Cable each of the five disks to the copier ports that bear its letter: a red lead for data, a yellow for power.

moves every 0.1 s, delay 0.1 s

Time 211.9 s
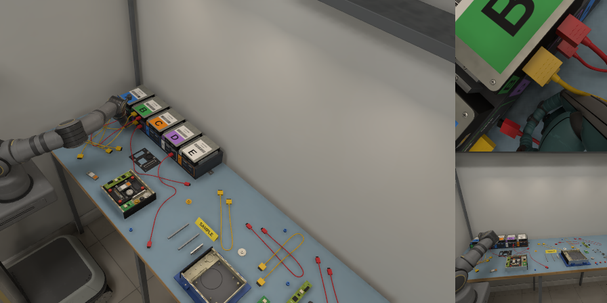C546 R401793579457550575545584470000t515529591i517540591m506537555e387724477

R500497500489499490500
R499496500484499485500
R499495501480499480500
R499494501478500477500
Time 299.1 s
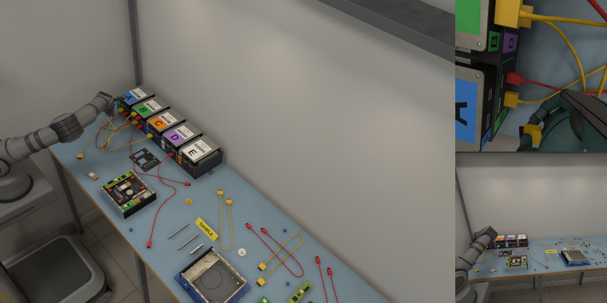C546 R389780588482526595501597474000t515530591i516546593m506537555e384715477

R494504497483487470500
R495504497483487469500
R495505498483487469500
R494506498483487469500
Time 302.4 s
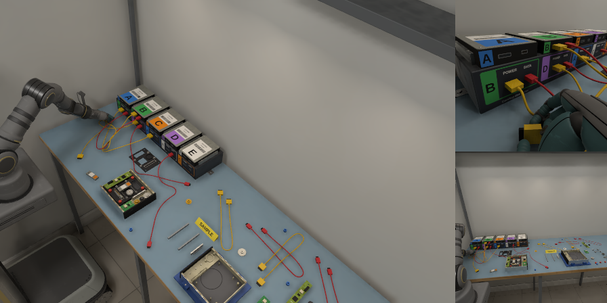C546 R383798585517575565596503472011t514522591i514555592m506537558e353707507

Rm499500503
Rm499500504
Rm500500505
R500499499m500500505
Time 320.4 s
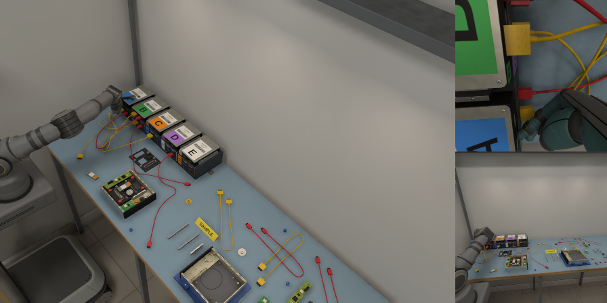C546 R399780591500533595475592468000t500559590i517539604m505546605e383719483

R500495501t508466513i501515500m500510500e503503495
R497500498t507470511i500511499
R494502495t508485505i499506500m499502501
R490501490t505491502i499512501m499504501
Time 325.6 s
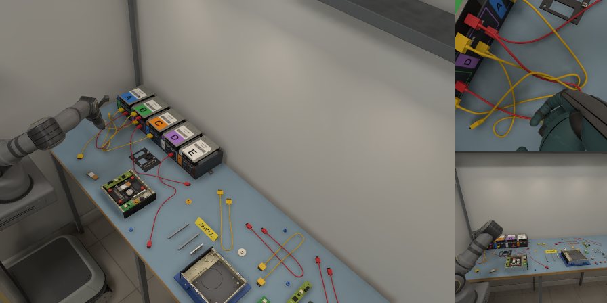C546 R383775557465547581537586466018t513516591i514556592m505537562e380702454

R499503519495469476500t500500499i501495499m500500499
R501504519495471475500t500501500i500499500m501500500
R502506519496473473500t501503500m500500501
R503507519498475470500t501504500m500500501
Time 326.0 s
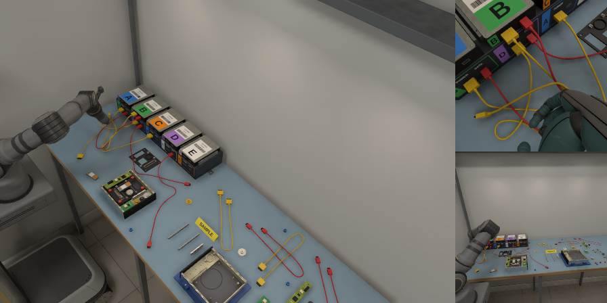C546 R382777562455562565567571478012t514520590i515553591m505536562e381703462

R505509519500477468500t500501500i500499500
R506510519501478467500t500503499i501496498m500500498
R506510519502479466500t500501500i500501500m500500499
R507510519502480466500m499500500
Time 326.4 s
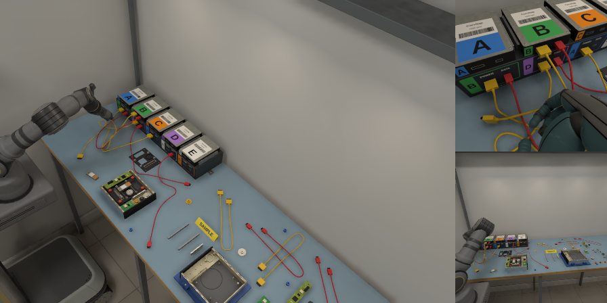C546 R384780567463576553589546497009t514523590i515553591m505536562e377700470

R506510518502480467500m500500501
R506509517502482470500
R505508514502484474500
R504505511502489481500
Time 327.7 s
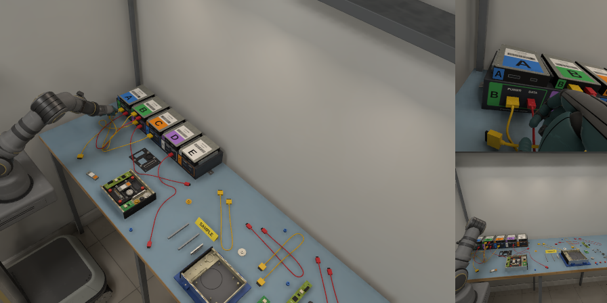C546 R387786576490588547596496528008t514525590i515554592m505536562e373700481

R498518517490493500500t500504500i500497500m499500500
R497521518489493500500t500501499i500498499m499500500
R497522516491494500500t500499501i500499501m500500501
R498520511t500498500i500499500
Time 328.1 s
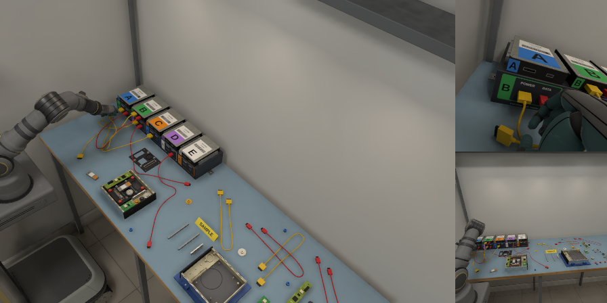C546 R387791580487592538594499534004t514527590i515551591m505536562e373704486

R499517507t500502499i500496499m500500499
R500513503t500501500i500499500m500501500e504511506
R500509502t500503499i500498499m500500499e504509504
R500506501t500501501i500501501m500500501
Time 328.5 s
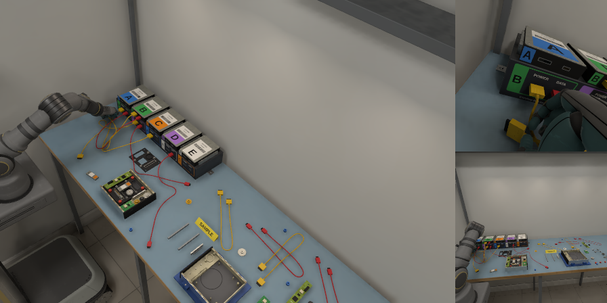C546 R386796582486593534593500536003t515528590i515550591m505537562e373708490

Rt500501500i500498500
Rt500500501i500501501
hold
Ri500501500
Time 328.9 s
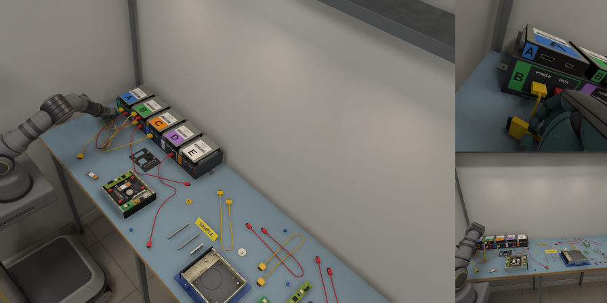C546 R386797583486593534593500536002t515529590i515550592m505536562e374710491

Rt500505500i500495500
hold
Ri501495500
Rt500499500i500498499
Rt501502499i501496498m500500499
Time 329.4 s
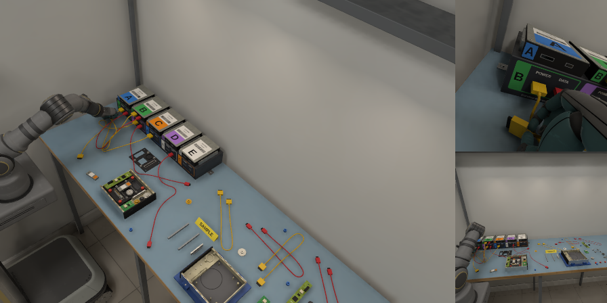C546 R386797583486593534593500536000t515532591i515547593m505536562e374710491

Rt501505497i501494496m500500497
Ri501494497
Ri501495497m500500497
Rt500504498i501496498m500500497
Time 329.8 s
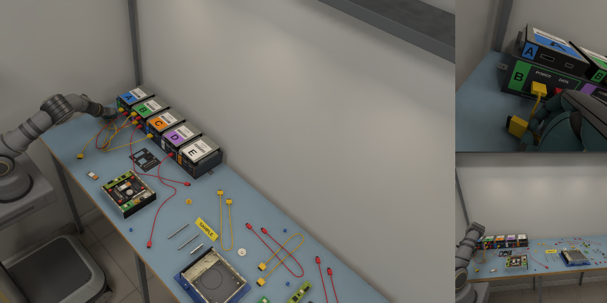C546 R386797583486593534593500536000t515532591i515547592m505536560e374710491

hold
Rm500500497
hold
hold
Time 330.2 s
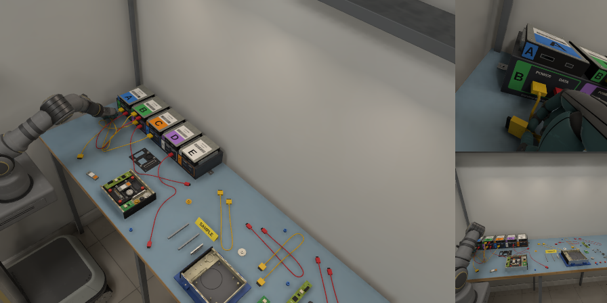C546 R386797583486593534593500536000t515532591i516547592m505536557e374710491

Rt500503498
Rt500501499i500499499m500500503
Rt500498499i500502499m500500505
Rt500497500i499504500m500500505
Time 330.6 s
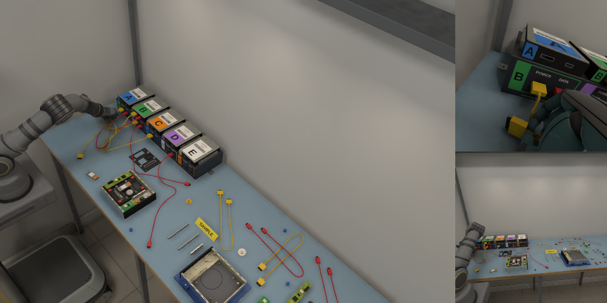C546 R386797583486593534593500536000t515531590i516547592m505536557e374710491

Ri499504500m500500504
hold
R501499499i500501500
R501499498
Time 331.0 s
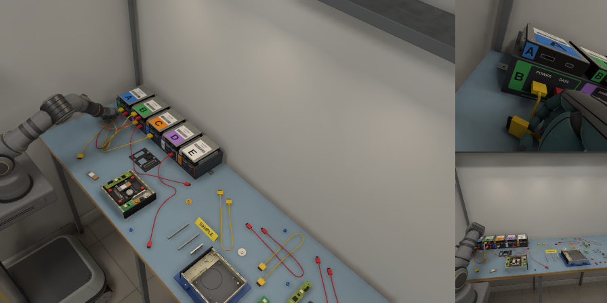C546 R386797583486593534593500536002t515529590i515551592m505536562e374710491

R501498497t500506500i501495500
Rt500505500
Rt500505500i500495500
Rt500501500i500497500
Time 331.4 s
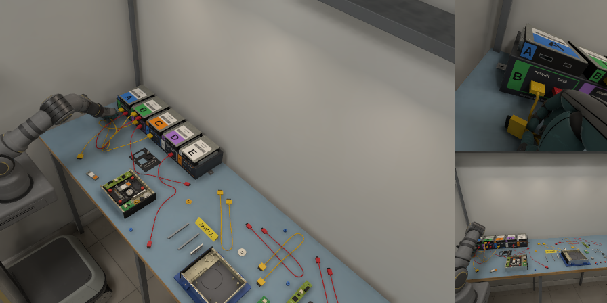C546 R386797582486593534593500536000t515532591i516547592m505536562e374709490

Rt500502498i500496498
Rt501506496i502493496m500500498
Rt501507496i502493496m500500497
Rt500504498i500496498
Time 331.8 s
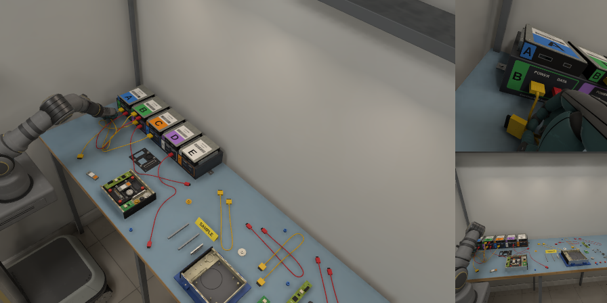C546 R386797582486593534593500536000t515533590i517545592m505536560e374709490

Rt500503498m500500497
hold
Ri501497498m500500497
hold
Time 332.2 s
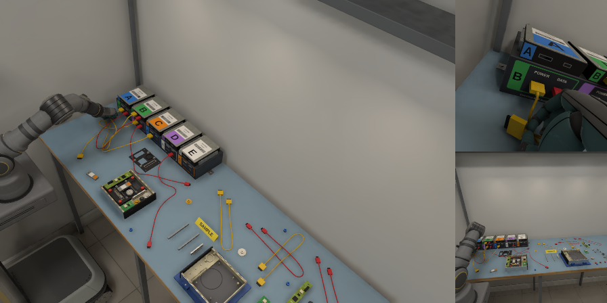C546 R386797582486593534593500536000t515533590i516545592m505536558e374709490

hold
Rm500501499
Rm500501499
hold
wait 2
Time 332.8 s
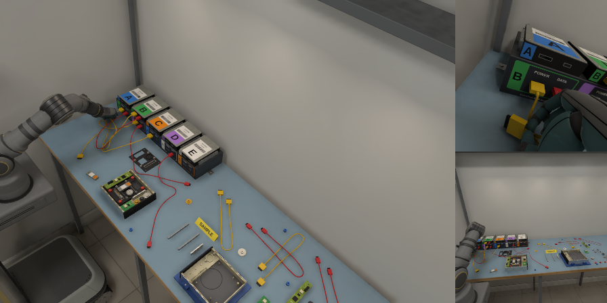C546 R386797582486593534593500536000t515533590i516545592m505537555e374709490

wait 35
R501499500502500501500
R501497500504501502500t500505497i500495497m500500499
R500493499510504506500t500506497
R500488498517507510500i501494497m500501498
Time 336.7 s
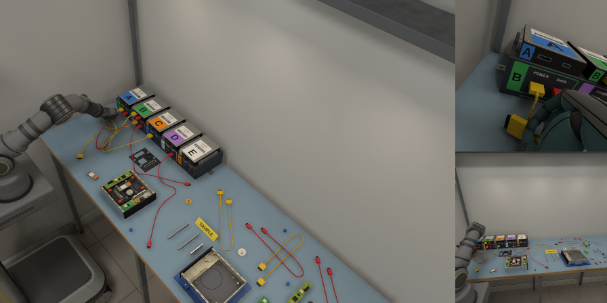C546 R386797582486592536593500536000t515533590i516545591m505537555e374709490

R500485498523510513500
R500483498526512516500e521510472
R500482500524517517500e521514475
R500482501521521518500
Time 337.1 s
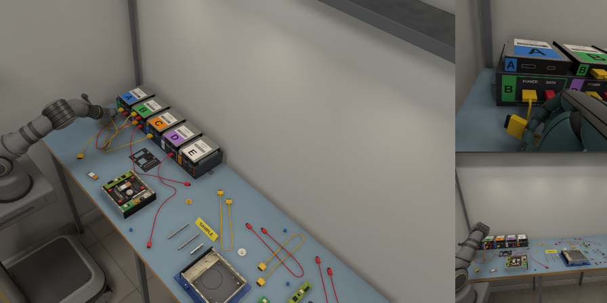C546 R386792582479580557596506527000t515533590i516545592m505538553e378709484

R500482502519525519500
R500483502517526520500
R500484502515527521500
R501485502512526522500
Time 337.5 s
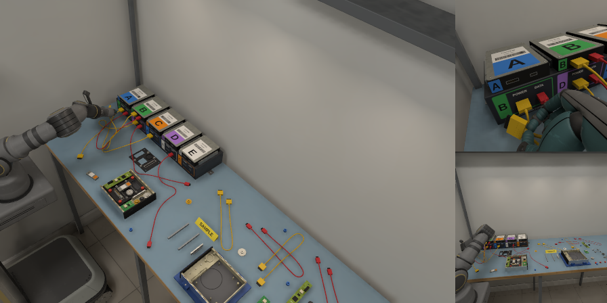C546 R386787584482562576598521505000t515533590i516545592m505538553e383714479

R503487503506523524500
R504490504500519527500e502504499
R506491504495516531500e502504499
R506492505493515533500e503508500
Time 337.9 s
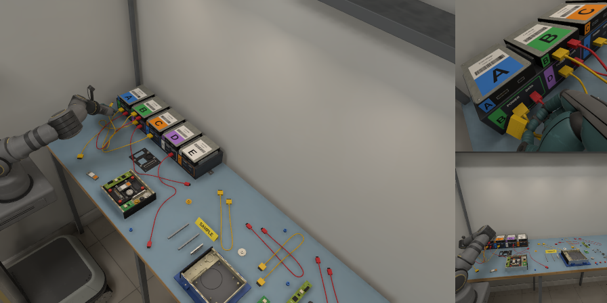C546 R387783585487553584588545485000t515533590i516545592m505538553e384715478

R506492505493514533500e504511501
R504492504493513532500e505515503
R503494503494510526500
R502495502496507520500
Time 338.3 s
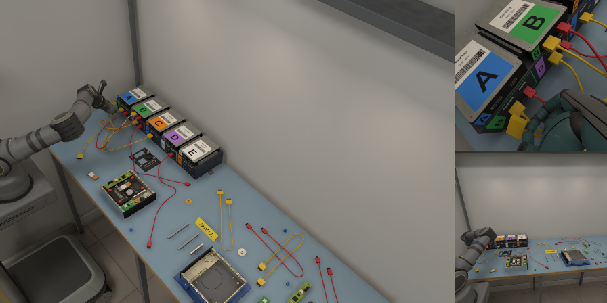C546 R389780586481554582562571468000t515533590i516545592m505538553e385719479

hold
hold
hold
hold
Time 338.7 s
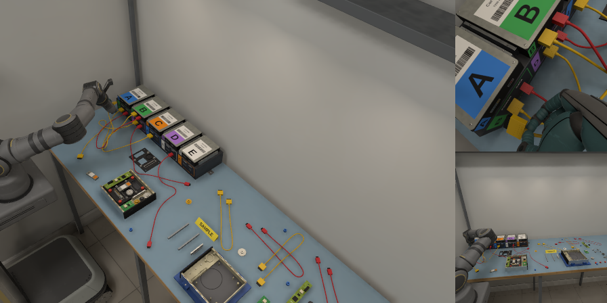C546 R389780587478553582554577464000t515533590i516545592m505538553e386721479

hold
hold
hold
hold
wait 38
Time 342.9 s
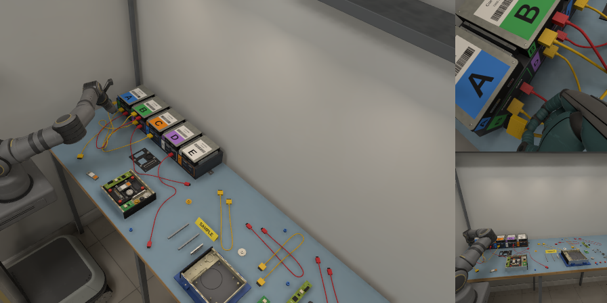C546 R389780587478553582554577464000t515533590i516545592m505538553e386721479

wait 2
R501499500501500502500
R502499500502501505500
R503500501505502511500
R504500501508503515500
R505500502512504519500
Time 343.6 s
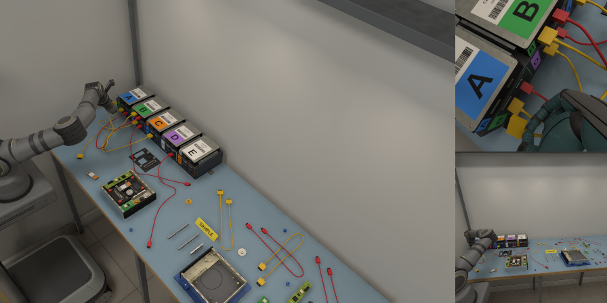C546 R389780587476550583549580466000t515533590i516545592m505538553e386722479

R506500502514504521500
R507500503515505522500
R507500504516505521500
R507500504514505518500
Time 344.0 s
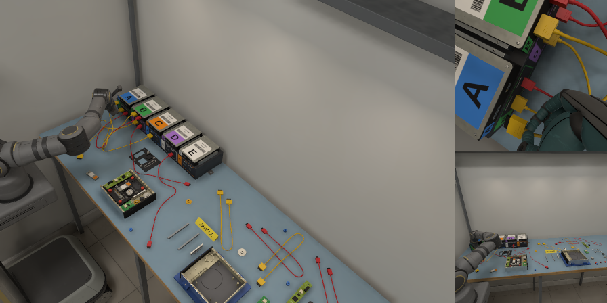C546 R390779588471532590529593476000t515533590i516545592m505538553e389729474

R506499503511504513500
R505499502507502508500
hold
R502500500502500502500
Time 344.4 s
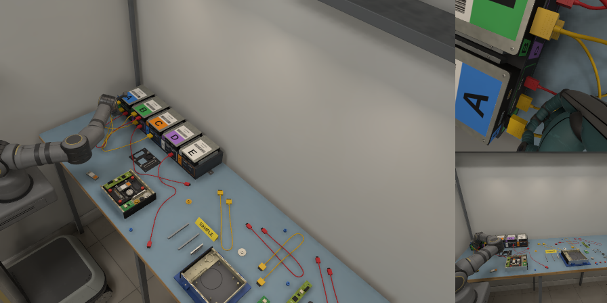C546 R392779589471518594515598486000t515533590i516545592m505538553e391736470

hold
hold
hold
R500499501501500501500
R501499501
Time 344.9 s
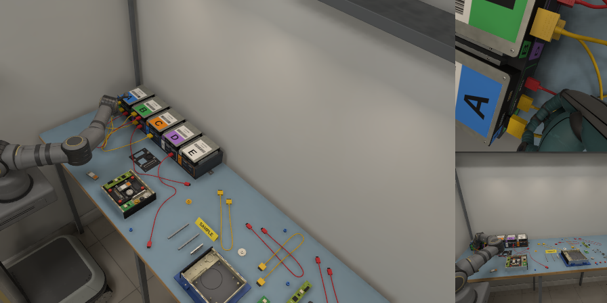C546 R393779589471516594514598487000t515533590i516545592m505538553e391738470

R503499502502499502500
R504500503503500502500
R504500504502501502500
R504500504502503501500
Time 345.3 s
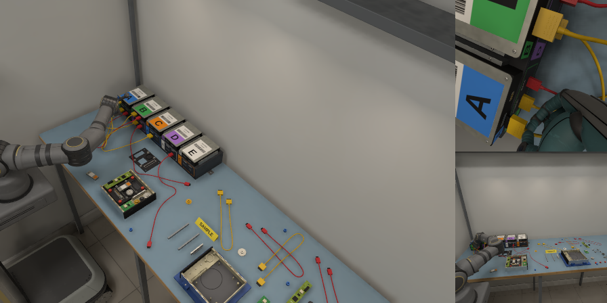C546 R393779590470514594512599489000t515533590i516545592m505538553e391739470

R503499503501504500500
R503499502500504500500
R503499502500503500500t501507496i502493496
Rt501508496
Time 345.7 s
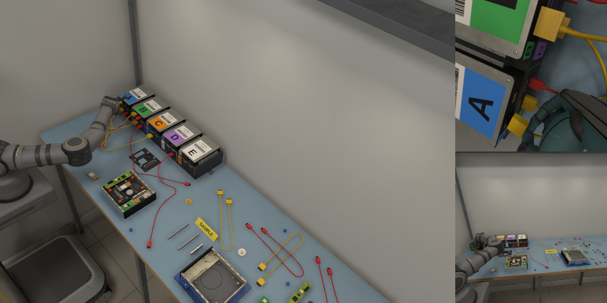C546 R393779590473513595511599490000t515533590i516545592m505538553e391739470

Rt501510495i501491495
Rt500511494i499491494
Rt500512493i500489493
hold
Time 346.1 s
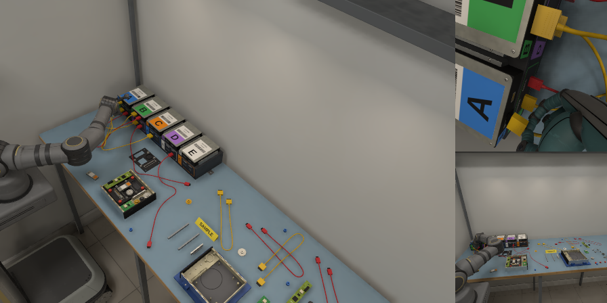C546 R393779591474513596511599490000t515534590i517545591m505538553e391738470

R504500501
R503500501501500501500
R502500501502500502500
R501500500504500504500
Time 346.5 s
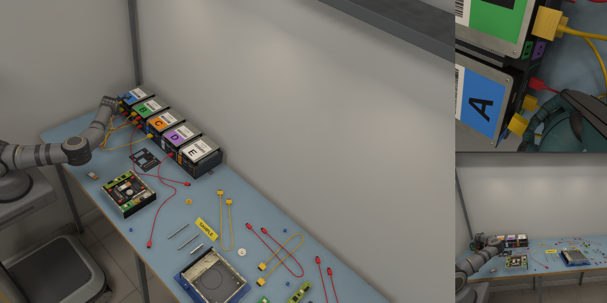C546 R393778591474512596511599490000t515534590i516545591m505538553e391738470

R500500500505500505500
R499500500505500505500
R498500501
R497500502
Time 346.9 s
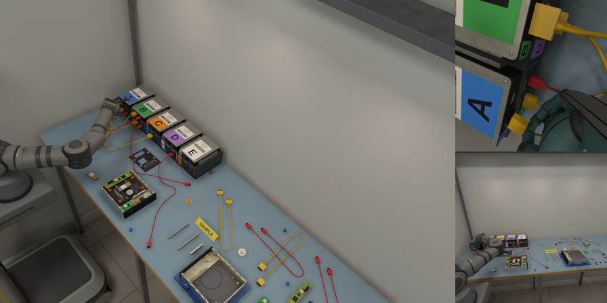C546 R393778591474507596506600495000t515534590i516545591m505538553e392741469

R497499502501500501500t501508496i502492496
R498499502t500505498i501495498
R500499502
R502500502i501494497
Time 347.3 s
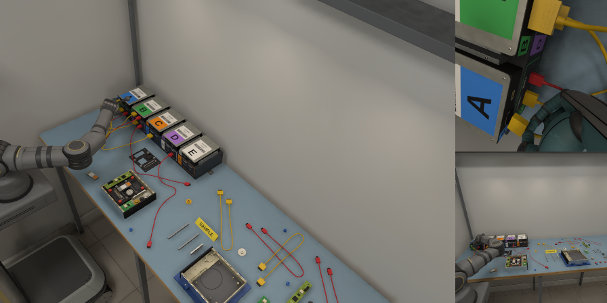C546 R392778591474505596505600496000t515534590i516545592m505538553e392742469

R503500502t501507496
R504500501t501508495i502492495
R505500501t501509495i502491495
Rt501510494i502490494
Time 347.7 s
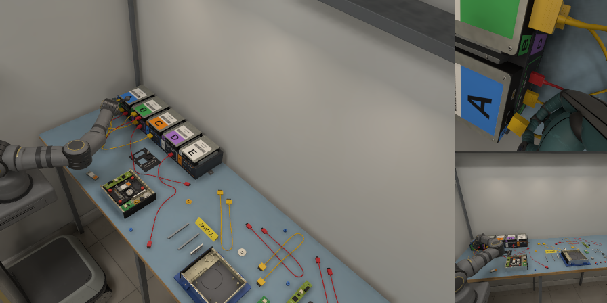C546 R392778591474505596505600496000t515534590i516545592m505538553e392742469

R505500500t501512493i502489493
Rt502513492i503488492
hold
hold
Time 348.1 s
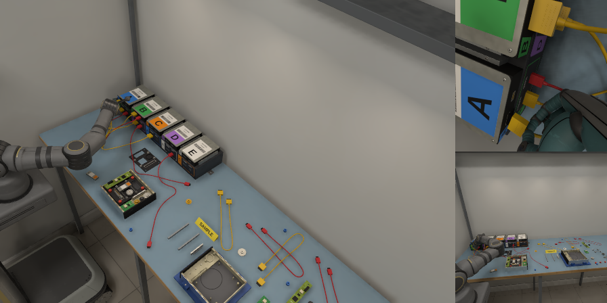C546 R393778591474505596505600496000t515534590i516545591m505538553e392742469

hold
R505500501
hold
R506500501
